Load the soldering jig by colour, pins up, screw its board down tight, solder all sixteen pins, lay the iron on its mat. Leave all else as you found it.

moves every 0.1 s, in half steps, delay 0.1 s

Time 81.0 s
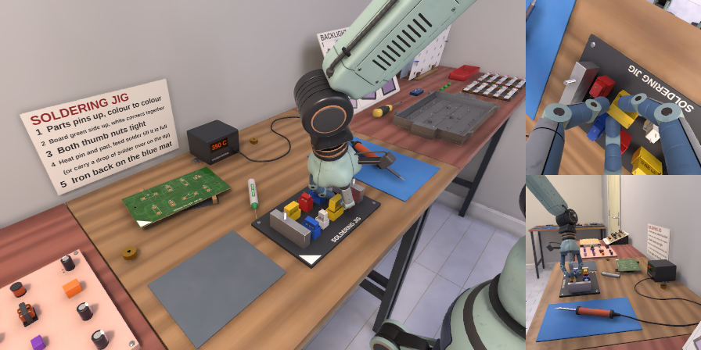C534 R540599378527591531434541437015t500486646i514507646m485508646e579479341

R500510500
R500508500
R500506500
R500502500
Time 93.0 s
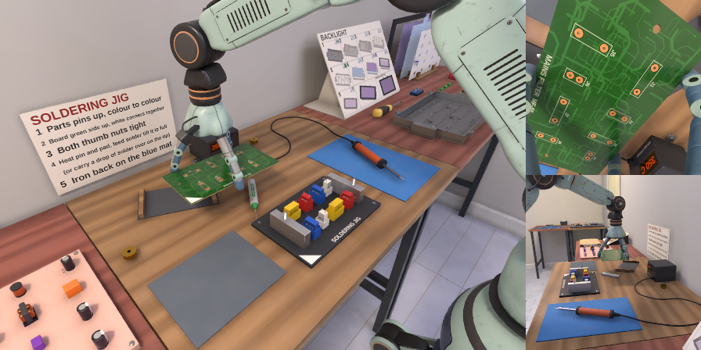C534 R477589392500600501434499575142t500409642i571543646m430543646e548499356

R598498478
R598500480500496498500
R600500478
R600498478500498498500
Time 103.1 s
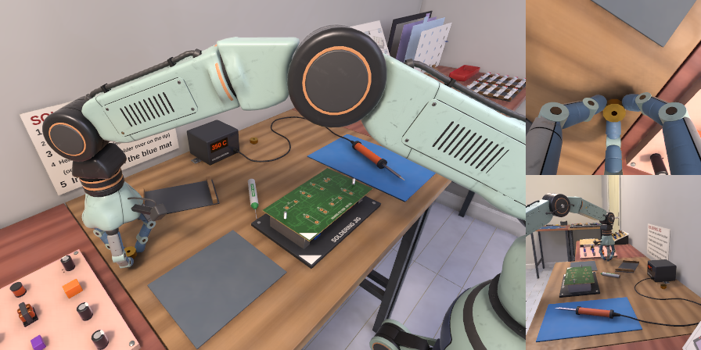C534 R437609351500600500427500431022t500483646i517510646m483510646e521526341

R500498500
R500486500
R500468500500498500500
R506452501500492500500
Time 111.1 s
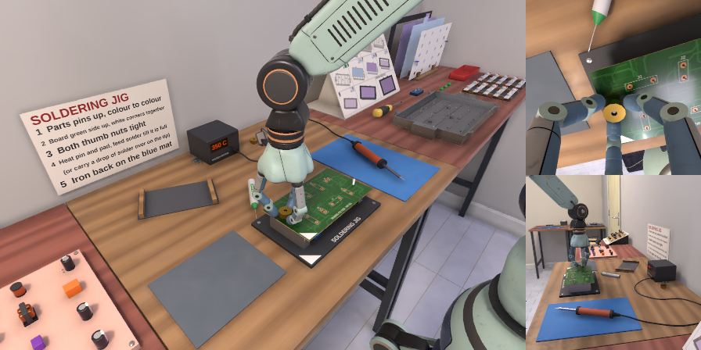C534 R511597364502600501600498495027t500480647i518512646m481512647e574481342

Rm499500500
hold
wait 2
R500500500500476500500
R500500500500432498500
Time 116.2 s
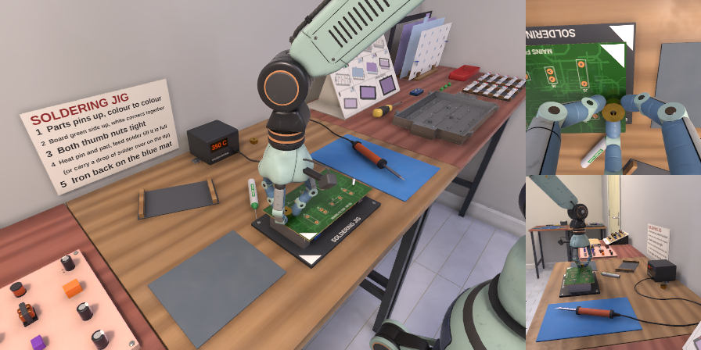C534 R511597364502600501401502488021t500482646i516509646m484509646e574481342

R500498498502604500500
R500500498500604502500
R500498498500604502500
R498498500502604502500
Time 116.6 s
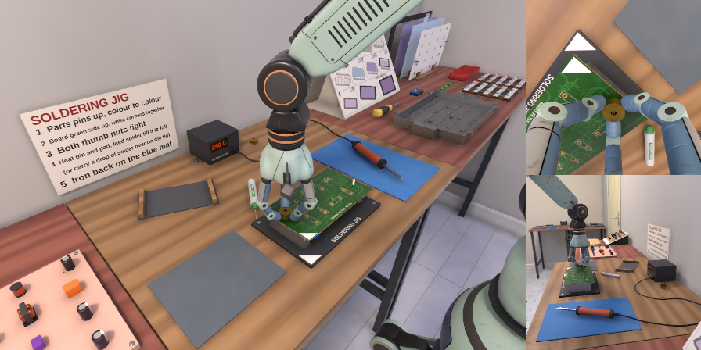C534 R511597364502600501415501553021t500482646i516509646m484509647e574481342

R498500500502604500500
R500498500502604502500
R498498500502604502500
R498498500502604502500
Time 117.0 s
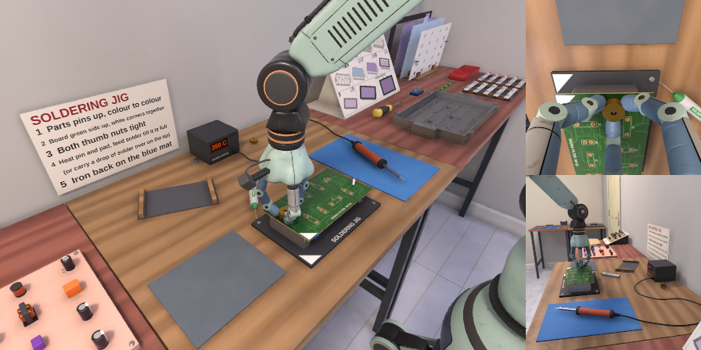C534 R511597364502600501486499599021t500482646i516509646m484509647e574481342

R498498500500604502500
R500498500500602502500
R500498500502604500500
R498498500502604500500
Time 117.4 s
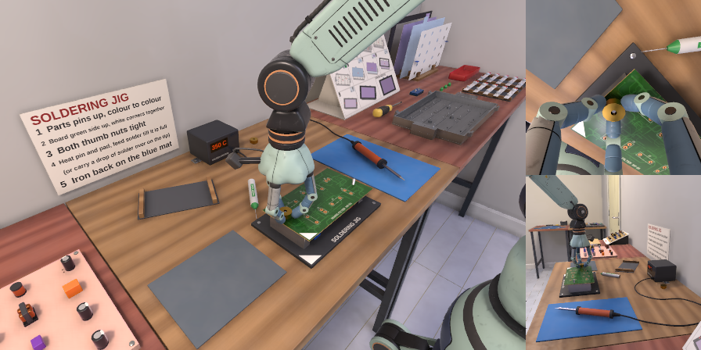C534 R511597364502600501560498580021t500482646i516509646m484509647e574481342

R498498500502602502500
R500498502502604502500
R500498502502596502500
R500498500500560500500
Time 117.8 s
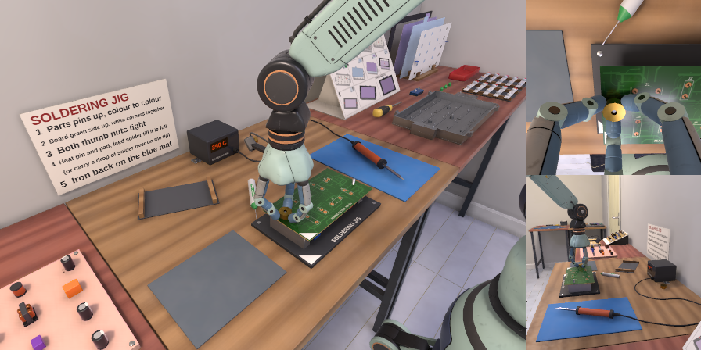C534 R511597364502600501597498525021t500482646i516509646m485509647e574481342

R500498500500522500500
hold
hold
hold
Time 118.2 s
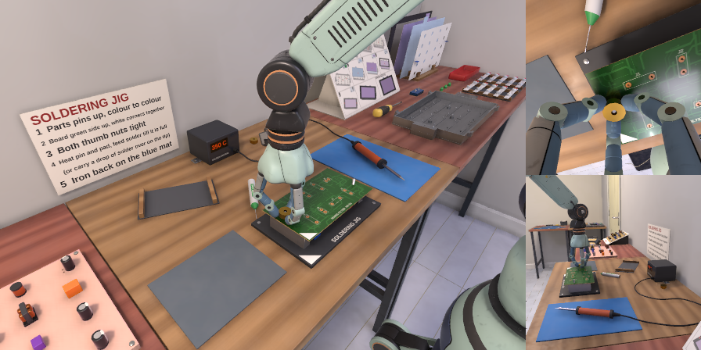C534 R511597364502600501599498488021t500482646i516509646m485509647e574481342

hold
hold
R502496502
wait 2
Rt500504498i495497497m506497497
Rt500501499i498499499m502499499
Rt500499500i501501500m499501500
R500498500t500497500i503502500m497502500
Rt500496500i504502500m496502500
hold
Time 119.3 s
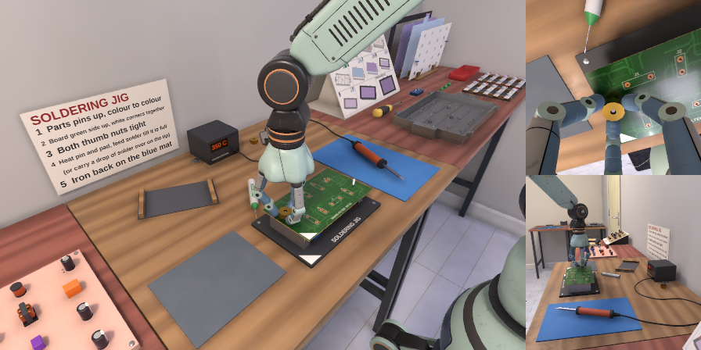C534 R511597364502600501599498488024t500480646i517510646m483510647e574481342

Rm497502500
Rt500499500i501501500
hold
hold
R500500500500492500500
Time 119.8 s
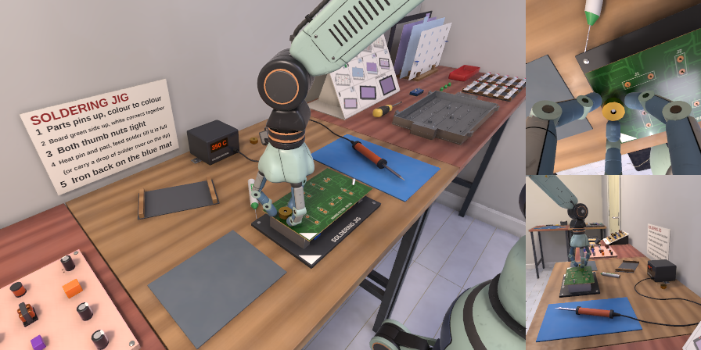C534 R511597364502600501599498488032t500476646i521512646m479512647e574481342

R500500500500456500500
R500500500500416498500
R500500500498400498500
R500500500498396498500
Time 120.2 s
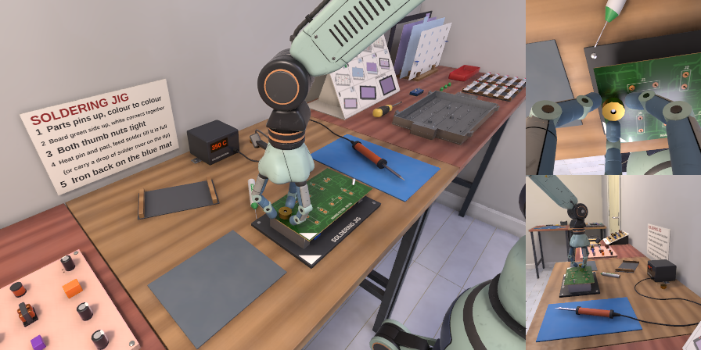C534 R511597364502600501598498521032t500476646i521512646m479512647e574481342

R500500500498396500500
R500500500498394500500
R500500500498394498500
R500500500498396498500
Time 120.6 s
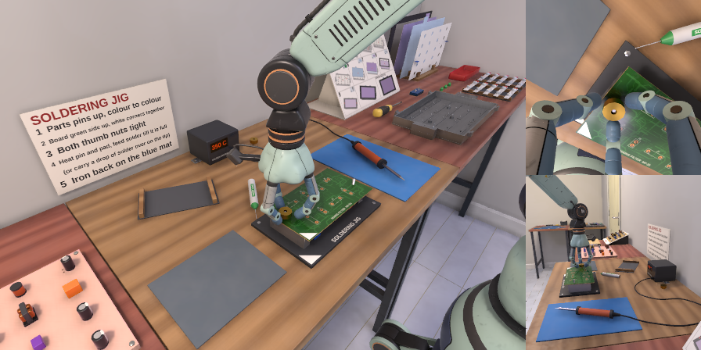C534 R511597364502600501555498584032t500476646i521512646m479512647e575481342

R500500500498396500500
R500500500498396500500
R500500500500394498500
R500500500500394498500
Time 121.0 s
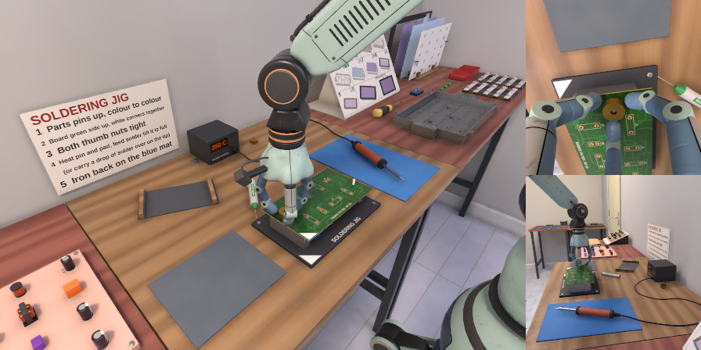C534 R511597364501600501480499598032t500476646i521512646m479512647e575480342

R500500500498396498500
R500500500498396498500
R500500500498396498500
R500500500498394500500
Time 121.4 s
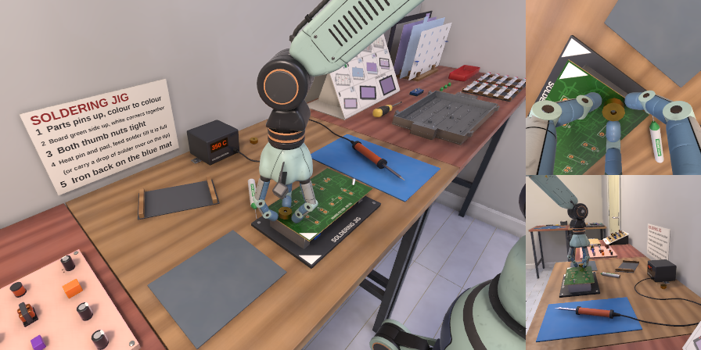C534 R511597364502600501416501554032t500476646i521512646m479512647e574481342

R500500502498394500500
R500500500498396498500
R500500500500396498500
R500500500500394498500
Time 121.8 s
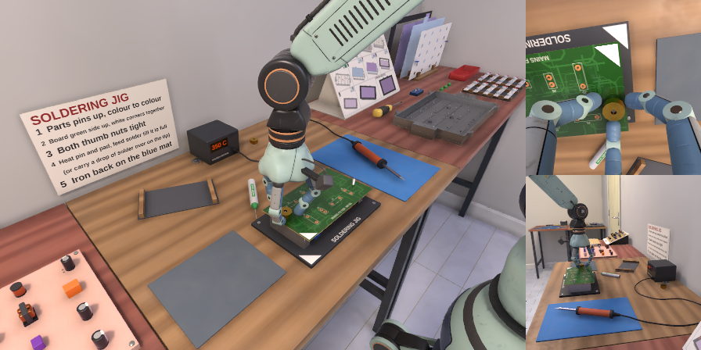C534 R511597364502600501402502479032t500476646i521512646m479512647e574481342

R500500500498394498500
R500500500498396500500
R500500500498396500500
R500500500498396498500
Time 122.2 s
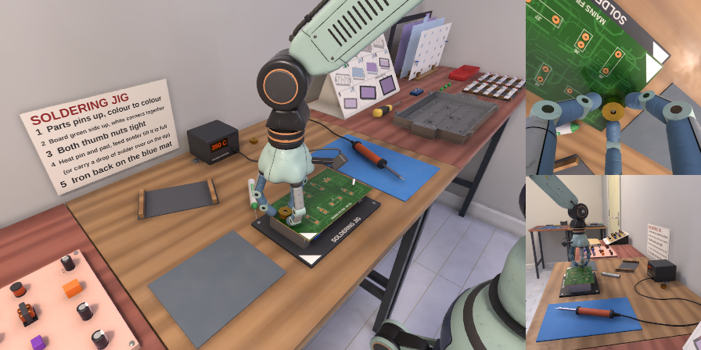C534 R511597364502600501446502416032t500476646i521512646m479512647e574481342

R500500500500394498500
R500500500500394500500
R500500500498396500500
R500500500498394498500
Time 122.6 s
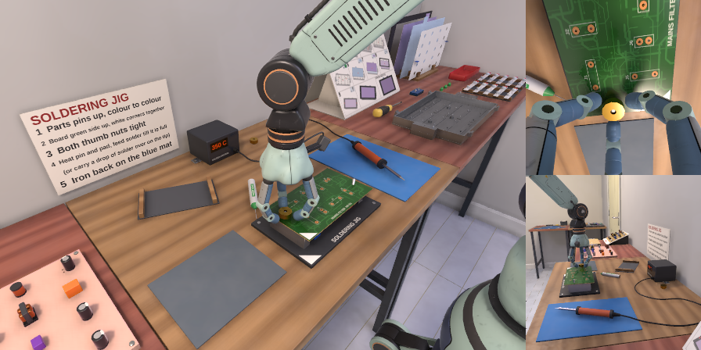C534 R511597364502600501522501402032t500476646i521512646m479512647e574481342

R500500500498396498500
R500500500498402500500
R502500500500438500500
hold
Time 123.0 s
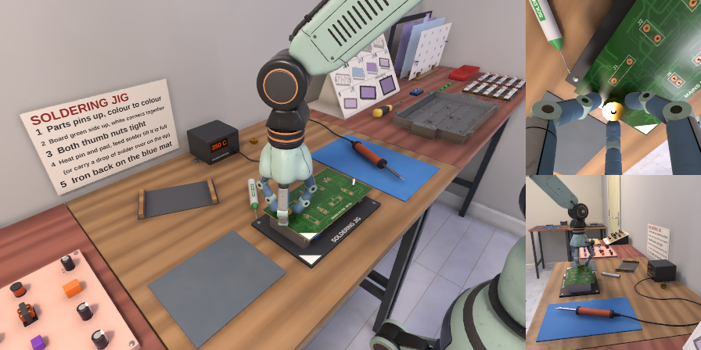C534 R511597364502600501583499445032t500476646i521512646m479512647e574481342

R500500500500496500500
hold
hold
hold
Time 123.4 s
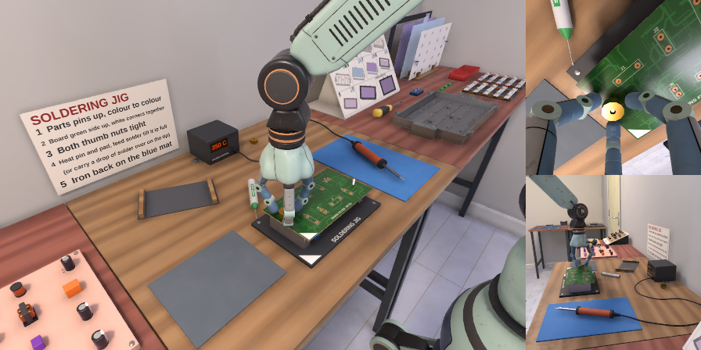C534 R511597364502600501589499454032t500476646i521512646m479512647e575481342

hold
hold
R500502498
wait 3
Rt500505500i497498500m505497500
hold
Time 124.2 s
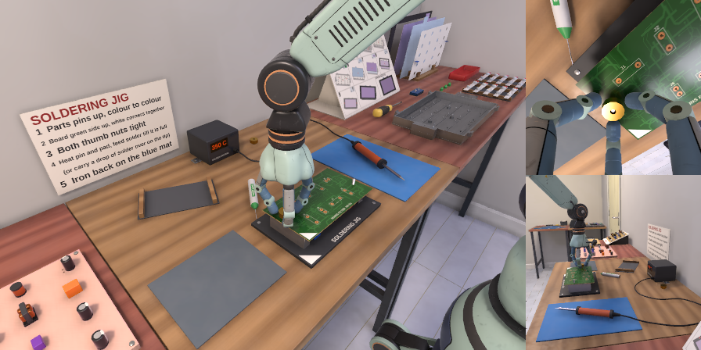C534 R511597364502600501589499454032t500476646i521512646m479512647e574481342

R500502502i497498501m505497500
Rt500501500i497498500
R500500500t500502499i498499499m503498498
Rt500505498i495497497m507496497
Rm505497497
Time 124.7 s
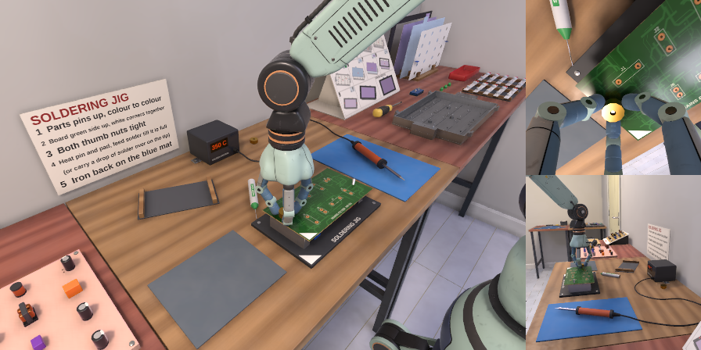C534 R511597364502600501589499454022t500481646i517510646m484509646e574481342

Rm505497498
R500500500500526500500
R500500500502570500500t500505498
R500500500502600502500i495498498m505496497
R500500500502608502500m506495497
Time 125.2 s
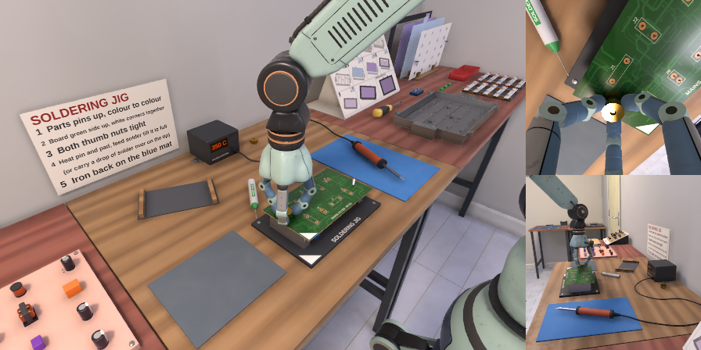C534 R511597364502600501575499434021t500481646i517509646m485509646e574481342

R500498500500610502500t500506498i494497498
R500498500500612500500i493497498m507495497
R500500500502610500500i493497497m506495497
R500500500502610500500
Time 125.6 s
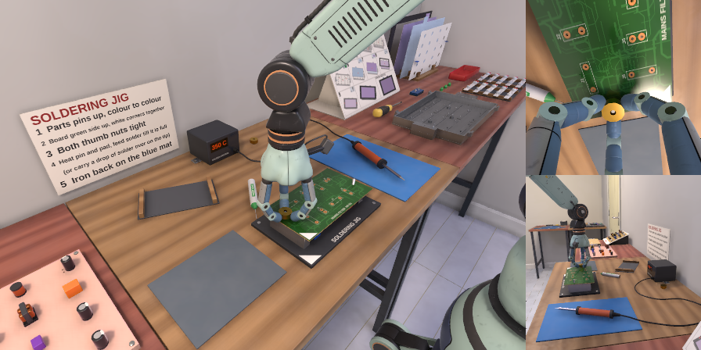C534 R511597364502600501492501400021t500482646i517509646m485509646e574481342

R502500500502610502500
R502500500502610502500
R500498500502610502500
R500498500500610500500
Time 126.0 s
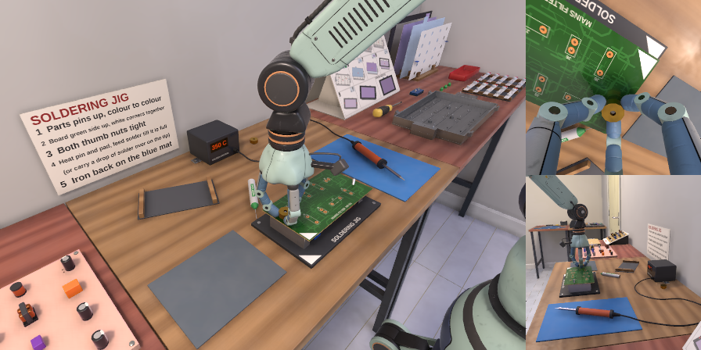C534 R511597364502600501422502438021t500482646i516509646m485509646e574481342

R500500500500612500500
R502500500502612502500t500506497m507494496
R502498500502610502500
R500498500502610502500
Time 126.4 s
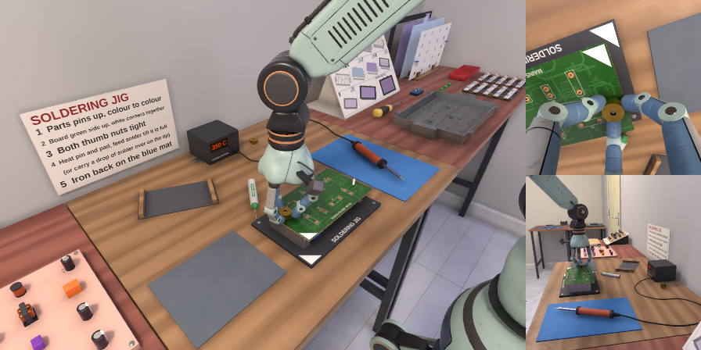C534 R511597364502600501401501517021t500482646i516510646m485510646e574481342

R500500500502610500500
R500498498500612502500
R500498498500612502500
R500498500502612502500
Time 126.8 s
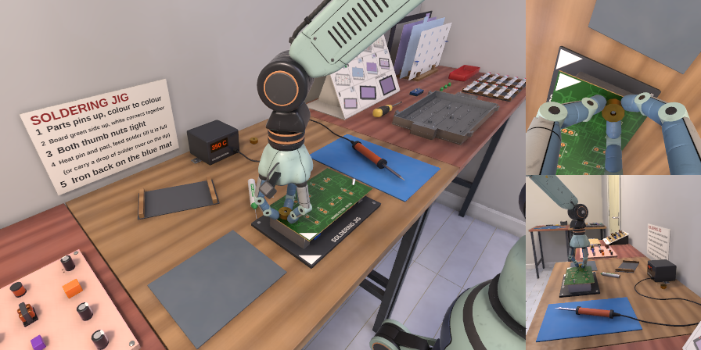C534 R511597364502600501446500584021t500482646i516510646m485510646e574481342

R500498500502610500500
R500498500502610502500
R500498500502610502500
R500498498502612502500
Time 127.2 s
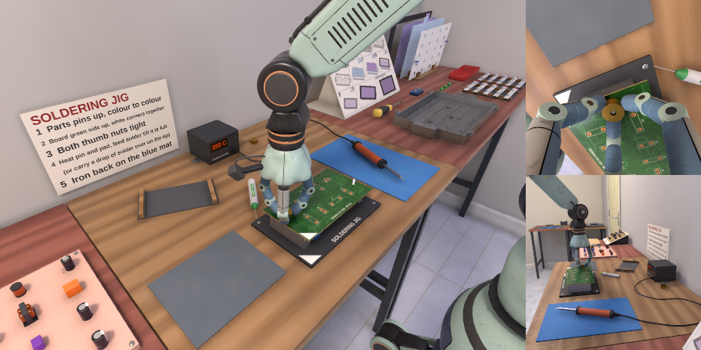C534 R511597364502600501525498597021t500482646i516509646m485509646e574481342

R500498498502610502500
R500498500502610502500
R500498500500610502500
R500498500500612502500
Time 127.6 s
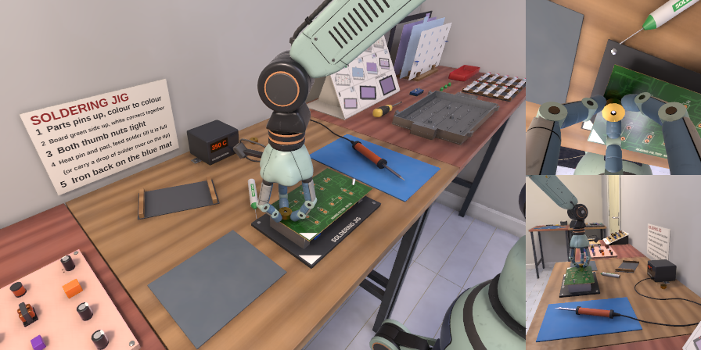C534 R511597364502600501588498547021t500482646i517510646m485510646e574481342

R500498500502586500500m506493496
R500498500502542500500
hold
hold
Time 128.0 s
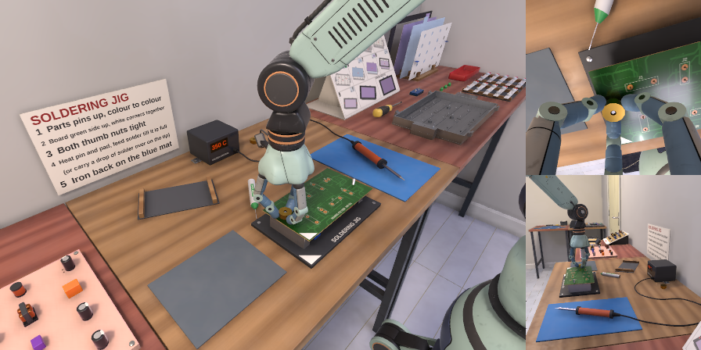C534 R511597364502600501600498499021t500482646i516509646m485509646e574481342

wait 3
R500496500
hold
hold
Rt500505498i495498498m505495497
Rt500502499i498499499m502498499
Rt500499500i501501500m499501500
Rt500497500i503502500m497502500
Rt500496500i503502500m497502500
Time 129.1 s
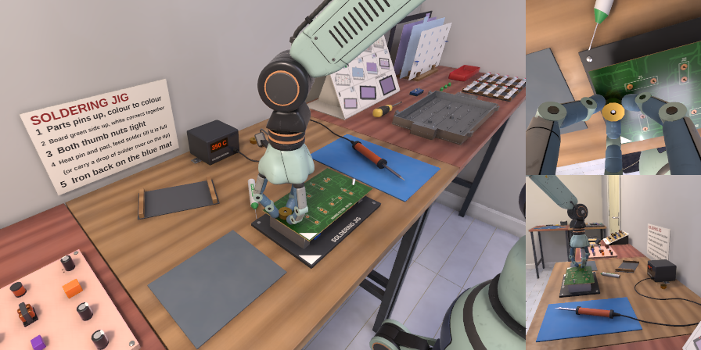C534 R511597364502600502600498499024t500481646i517510646m483510647e574481342

hold
Rm497501500
Rt500499500i501500500
Rt500499500
hold
R500500500498492500500
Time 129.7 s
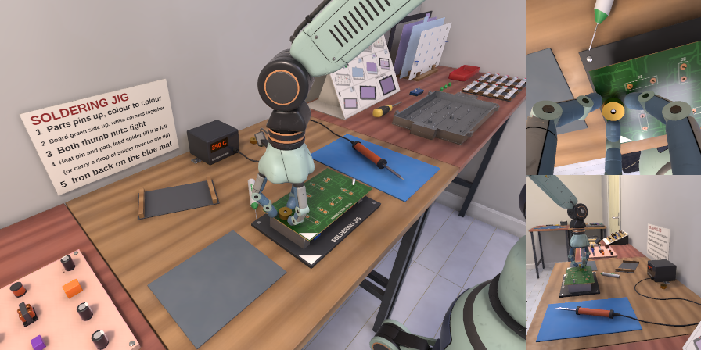C534 R511597364502600502600498499031t500477646i520512646m480512646e574481342

R500500500498454498500t500499500
R500500500500414498500
R500500498500394500500
R500500500498390500500
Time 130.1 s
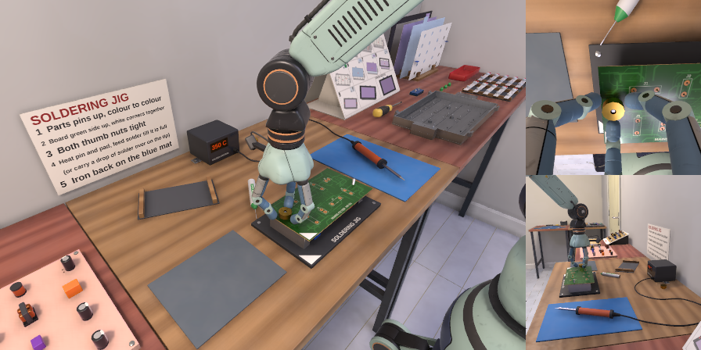C534 R511597364502600501597498522032t500476646i520512646m479512646e574481342

R500500500498388498500
R500500500498390498500
R500500500498390498500
R500500500498388498500
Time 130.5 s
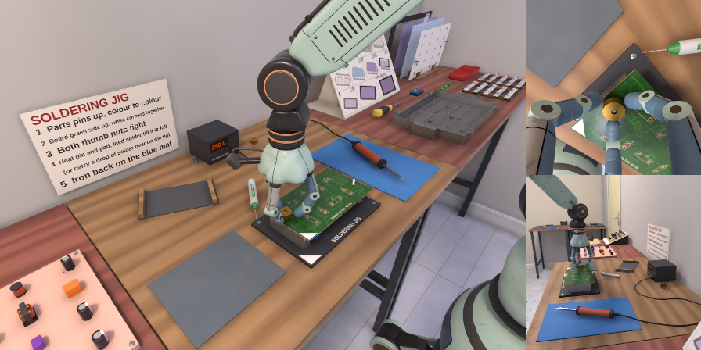C534 R511597364502600501550498586032t500475646i520512646m479512646e574481342

R500500500498388498500
R500500500498390500500
R500500500498390500500
R500500500498390498500
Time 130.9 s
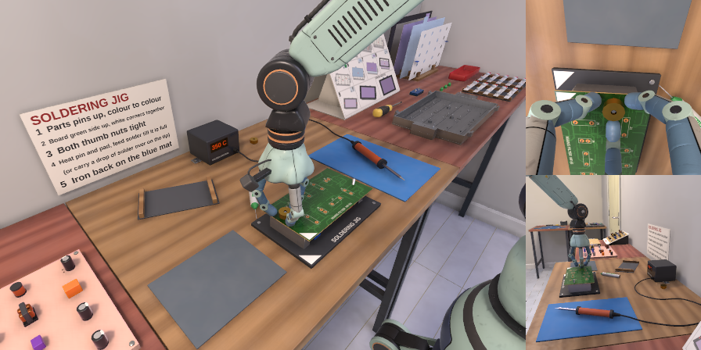C534 R511597364502600501470500595032t500475646i520512646m479512646e574481342

R500500500500388498500
R500500500500390500500
R500500500498390498500
R500500500498390498500
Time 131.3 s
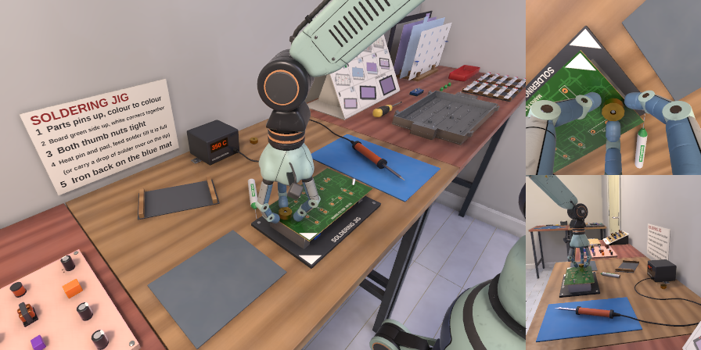C534 R511597364502600501409501542032t500475646i520512646m479512646e575480342

R500500500498390498500
R500500500498388498500
R500500500498388498500
R500500500498390500500
